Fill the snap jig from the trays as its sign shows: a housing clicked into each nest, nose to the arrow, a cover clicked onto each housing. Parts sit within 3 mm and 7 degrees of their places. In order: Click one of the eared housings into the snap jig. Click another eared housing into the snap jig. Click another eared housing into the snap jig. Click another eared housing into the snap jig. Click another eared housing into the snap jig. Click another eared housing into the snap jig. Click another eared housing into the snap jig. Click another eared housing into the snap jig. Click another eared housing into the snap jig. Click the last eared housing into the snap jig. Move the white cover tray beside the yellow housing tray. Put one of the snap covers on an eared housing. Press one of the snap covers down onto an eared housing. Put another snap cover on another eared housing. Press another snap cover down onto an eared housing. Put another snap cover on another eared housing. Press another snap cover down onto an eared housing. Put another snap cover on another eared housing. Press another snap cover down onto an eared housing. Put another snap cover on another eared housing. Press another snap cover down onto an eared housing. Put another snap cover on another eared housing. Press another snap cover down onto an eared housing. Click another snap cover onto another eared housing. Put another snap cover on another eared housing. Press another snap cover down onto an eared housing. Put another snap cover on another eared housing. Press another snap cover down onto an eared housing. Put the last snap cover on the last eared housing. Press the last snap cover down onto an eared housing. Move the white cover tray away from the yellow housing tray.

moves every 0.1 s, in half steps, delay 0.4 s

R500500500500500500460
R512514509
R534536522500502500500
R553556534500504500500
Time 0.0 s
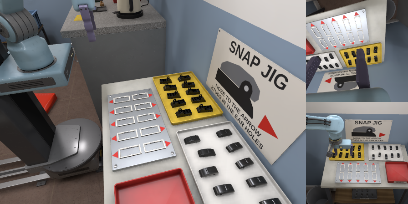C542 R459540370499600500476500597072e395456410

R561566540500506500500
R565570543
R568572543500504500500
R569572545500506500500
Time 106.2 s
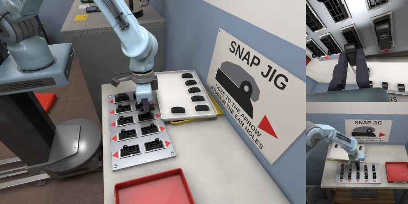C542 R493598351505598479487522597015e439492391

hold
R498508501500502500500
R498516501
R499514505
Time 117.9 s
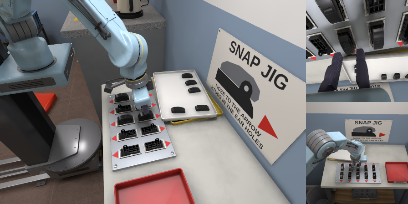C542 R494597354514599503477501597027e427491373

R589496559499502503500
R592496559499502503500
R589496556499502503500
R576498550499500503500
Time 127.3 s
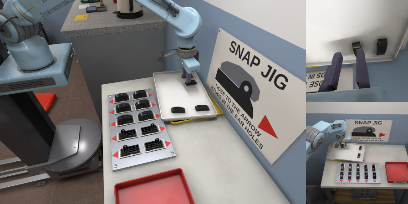C542 R533595393507600501477501597027e454512401

R500504500
R500514500
R502526499
R502534499
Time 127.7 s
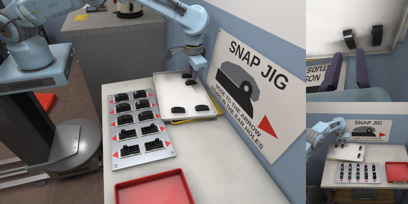C542 R538595396507600501477500597027e457517403

R502534499
R502524499
R500516500500502500473
R501508497
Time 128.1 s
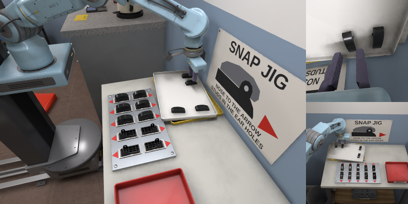C542 R538598396508600502478500597027e458519403

hold
R501500497
R501500497
hold
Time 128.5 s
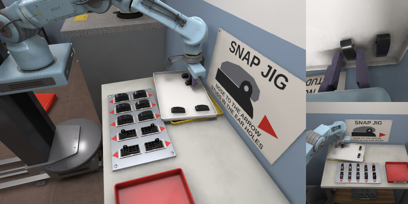C542 R538603396508600502478500598025e459522403

hold
hold
hold
R495480491500512500500
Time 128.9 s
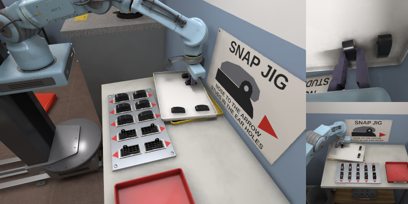C542 R538604395508600502478500598015e459523403

R489462478500526500500
R482462457499550503500
R474480441499572503500
R470492434499580503500
R468496431498584501500
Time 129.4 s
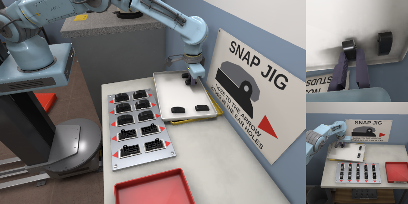C542 R538601394508600501485500599015e458521403

R470502430498584501500e489490481
R469500428497584499500
R467500426498582497500
R466500427498584497500
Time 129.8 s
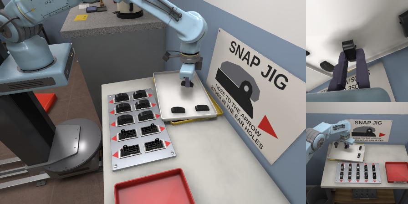C542 R532597381506600497536501593015e456515401

R464500424496584498500
R464500424495584496500
R465500426494584494500
R462500425495582491500
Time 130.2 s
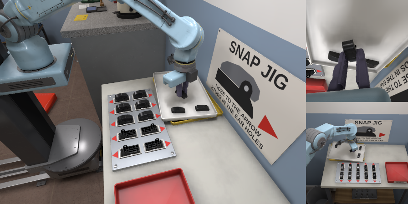C542 R525597365504600492584501554015e454513397

R460498426494582490500
R459498424494584490500
R459500424494584490500
R459500427493582488500
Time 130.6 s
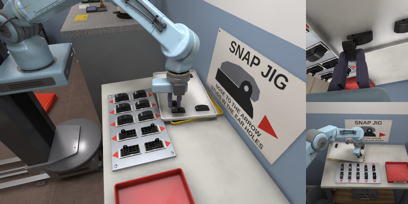C542 R517597349500599486600499494015e453513394

R457498428492582486500
R458502430492580486500
R465510442493568488500
R473514458494550490500
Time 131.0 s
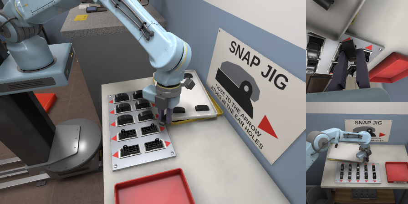C542 R509596333498598481577489437015e452513391

R484510477495526496500
R495504491497508499500
hold
R501500502500500500500
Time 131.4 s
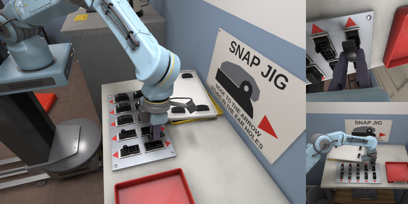C542 R500597319497597477531479407015e452516388

hold
R501508502
R501514502
R500512504
R498506508504500500500
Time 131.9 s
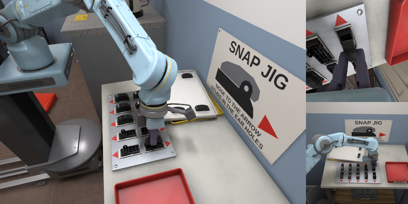C542 R499598317496597476524477406015e452518387

R499506505515500502500
R499510503527500507500
R499514503529498506500
R500514500527498502500
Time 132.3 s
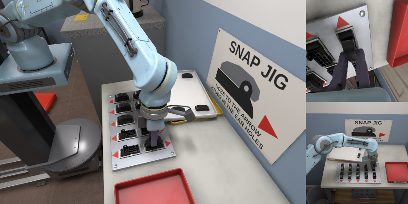C542 R499600318496597476524477406015e452518387

R501510502519500500500
R498504501507500500500
R498502501
hold
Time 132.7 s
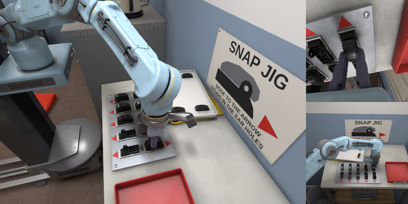C542 R499602318493600493525495403015e450524379

R498502501500500500511
hold
hold
hold
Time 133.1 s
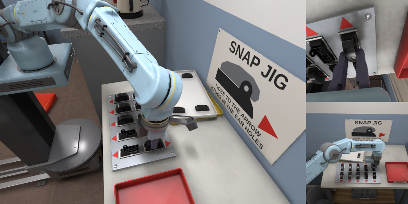C542 R499603318493600499525500403015e449527375

R501498502
R502484499
R502472499
R508478516499500503500
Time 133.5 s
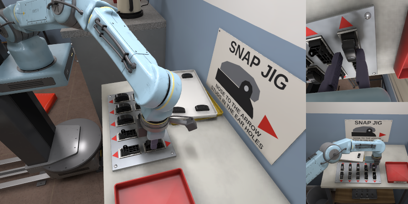C542 R499603318493600498524500403027e449527375

R512498532499500505500
R509512523
R499518503
R495524496
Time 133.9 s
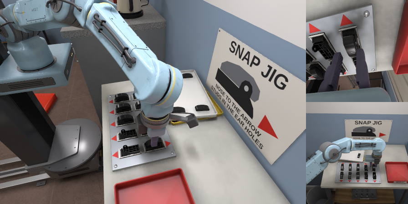C542 R499599318493600499524500403027e449526375

R496534498501500502500
R495534499
hold
hold
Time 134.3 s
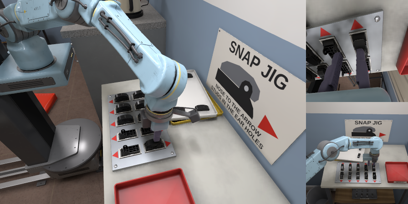C542 R501600322492600498525500403027e450525379

R497508499501500502500
R502486503502500499500
R525480522501504490500
R551482542501508478500
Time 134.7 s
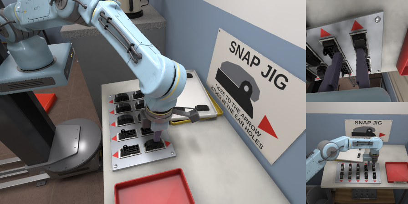C542 R501600322492600497525499403027e450525379

R571492556502510473500
R578492560503510470500
R578492565505510469500
R578494565507512468500
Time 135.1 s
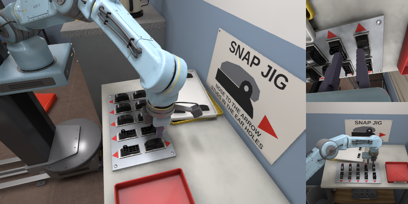C542 R505598325497600498523499403027e450523380

R579492562507512468500
R576494561507510468500
R565494554504508472500
R552496541504506479500e500496512
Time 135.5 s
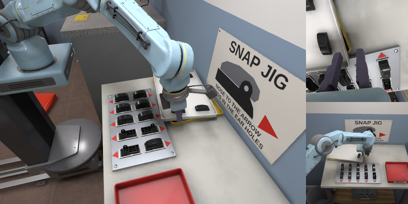C542 R521596338519598500515498401027e452519387

R529498522503504489500
R510500505501502495500
hold
hold
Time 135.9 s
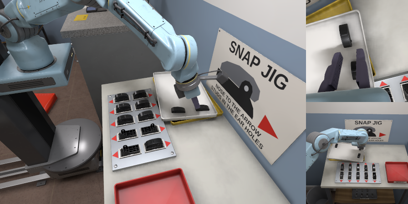C542 R536595351540592502507499400027e454517393

R506512499
R513526502
R517534501
R517532501500498500500
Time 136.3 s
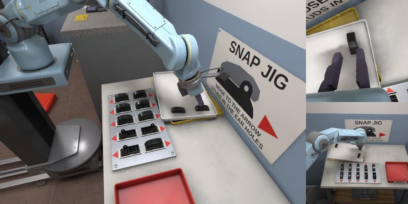C542 R539595353543590502506500400027e454517393

R513526499
R509518499500500500473
R504506502
hold
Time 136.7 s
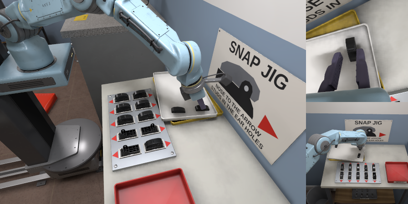C542 R542600353543590502506500400027e455522392

R499500503
hold
hold
hold
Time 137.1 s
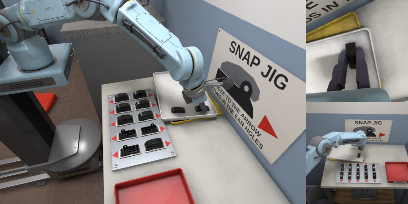C542 R543603353543590503506500400016e457527392

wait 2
R489478493
R473460481503498501500
R445462463507494500500
R422484447509492504500
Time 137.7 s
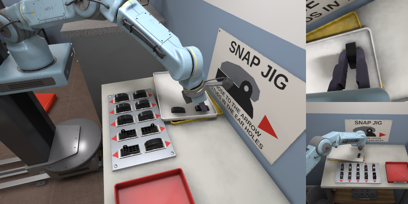C542 R543603353543590503506500400015e457526392

R406494437511492503500
R405498438511492503500
R407500439511492503500
R407500439511490503500
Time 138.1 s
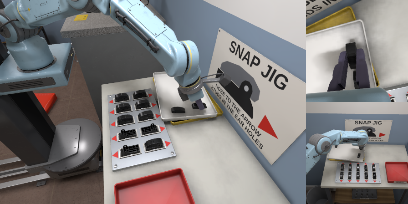C542 R537597349543590505508502400015e453519389

R406500437510490501500
R406502437510492501500
R406502440511492503500
R408504441511492503500
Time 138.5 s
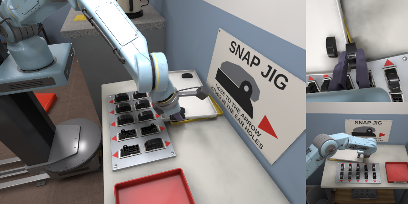C542 R517597336541590515514510402015e443510376

R425510449508494502500
R442518462507496500500
R470514481
hold
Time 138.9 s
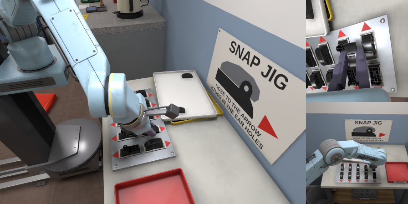C542 R497597323538589525520518404015e432508364

R500500500
R500500500
hold
R500506500500498500500
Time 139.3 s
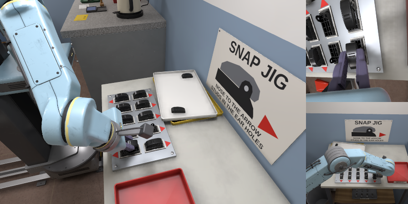C542 R484599314537588531524523406015e426510356

R502514499
R502512496
R503504493497500499500
R501504495486500497500
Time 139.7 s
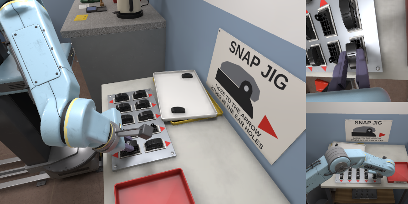C542 R484599314537588531523523406015e426510356

R501506497474500495500e497468514
R499508498469500495500
R497508499471500499500
R499504498482500501500
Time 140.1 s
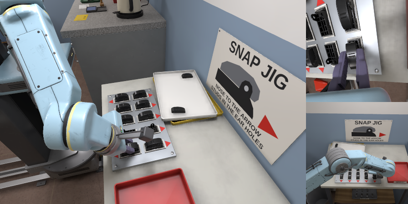C542 R484601314537588531524523406015e426512355

hold
hold
R500502500500500500511
hold
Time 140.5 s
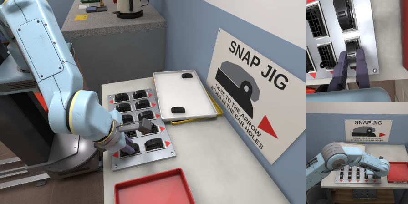C542 R484602314539591513525503403015e426505359

hold
hold
R500496500
R501484497
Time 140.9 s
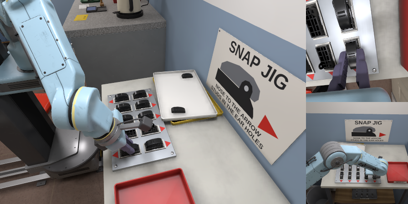C542 R484602314539592511525501403017e427504360

R499472498499498498500
R488478512500498496500
R479496527501500495500
R486510520
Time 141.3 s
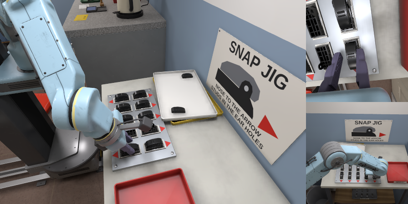C542 R484602314539592511525501403027e427504360

R499518505
R503522498
R503530501
hold
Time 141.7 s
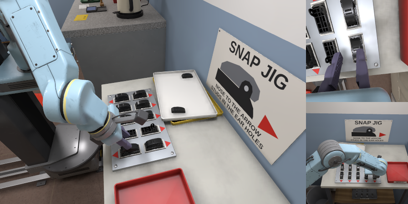C542 R482599316541590511526500403027e424499361

R504530500
hold
hold
R502506499
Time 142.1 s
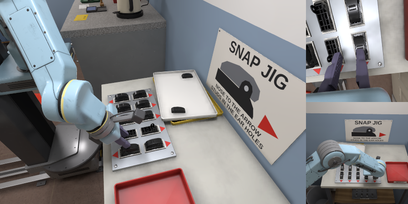C542 R481600317542590511525500403027e423500361

R502486503498496501500
R517480525487478498500
R534484549478458499500
R547496567472442500500
R552496576469432500500
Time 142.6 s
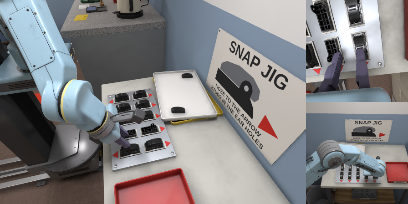C542 R481600317542590511526500403027e423499361

R554494582467430499500
R552496583468430501500
R553496585471428501500
R552496583471428501500
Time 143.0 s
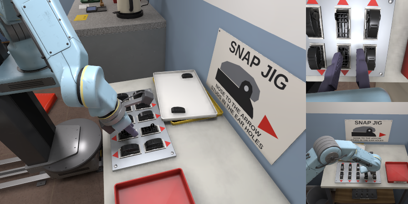C542 R488597326539591510551487415027e425496366

R550498584472428500500
R549498585473428502500
R549498582473428502500
R548498583475428501500e525506538
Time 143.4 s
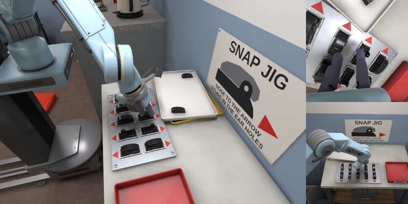C542 R499596344535593508586472458027e431494375

R546500584476428503500e526510536
R548500583476428503500e529512541
R548500583478428502500
R544500581479426503500
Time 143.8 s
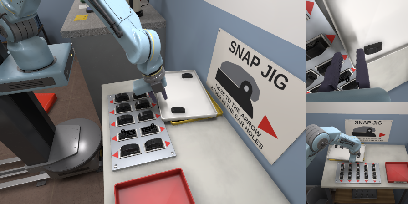C542 R510595362530595507594470516027e437494385

R544500581479426503500
R544500581480426502500
R543500579481426504500
R541500576483428506500
